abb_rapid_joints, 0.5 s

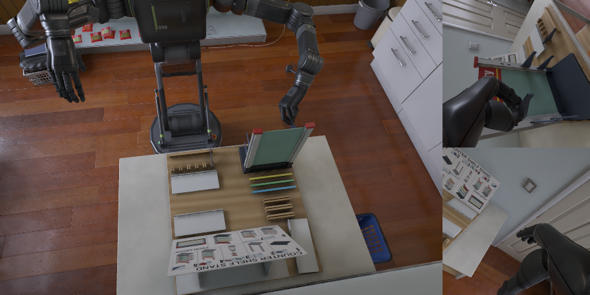R joints 101 52 -56 98 -104 104 -140, 472 -280 1317, 0 0 -100, 100 0 0, 96, tips 15 -12 123, 21 106 124, 4 106 125, -13 107 122, -28 104 102. L joints 53 74 -47 93 99 -50 -71, 528 416 1077, 53 19 -82, -37 93 -3, 0, tips 15 -39 124, 24 -52 125, 6 -53 125, -10 -42 56, -22 -41 51. Torso joints 377. Base. Camera 1096 19 1981, -47 11 -88, 15 99 4
T_ROB_R: MoveAbsJ [101.4,52.0,-56.3,98.4,-104.0,104.4,-140.0], vmax, fine, tool0;
T_ROB_R: g_MoveTo 96.0;
T_ROB_R: Set_thumb [15.0,-12.0,123.1];
T_ROB_R: Set_index [21.1,105.7,124.2];
T_ROB_R: Set_middle [4.0,106.3,125.3];
T_ROB_R: Set_ring [-12.5,106.7,121.6];
T_ROB_R: Set_little [-28.1,104.4,102.2];
T_ROB_L: MoveAbsJ [53.1,74.4,-46.9,92.8,99.1,-50.3,-71.3], vmax, fine, tool0;
T_ROB_L: g_MoveTo 0.0;
T_ROB_L: Set_thumb [15.0,-39.4,123.6];
T_ROB_L: Set_index [23.6,-51.8,125.4];
T_ROB_L: Set_middle [5.8,-52.6,124.7];
T_ROB_L: Set_ring [-10.4,-42.1,56.0];
T_ROB_L: Set_little [-21.8,-41.4,50.7];
Set_torso [377.4];
Set_base [0.0,0.0,0.0];

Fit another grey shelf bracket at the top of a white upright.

T_ROB_R: MoveAbsJ [101.4,52.0,-56.3,98.5,-104.0,104.5,-139.9], vmax, fine, tool0;
T_ROB_L: MoveAbsJ [55.1,70.6,-46.3,85.6,98.9,-52.8,-74.8], vmax, fine, tool0;
T_ROB_L: Set_thumb [17.2,-56.7,116.9];
T_ROB_L: Set_index [21.2,-42.2,121.4];
T_ROB_L: Set_middle [5.5,-44.2,120.1];
T_ROB_L: Set_ring [-10.6,-42.3,55.7];
T_ROB_L: Set_little [-21.4,-41.4,50.6];
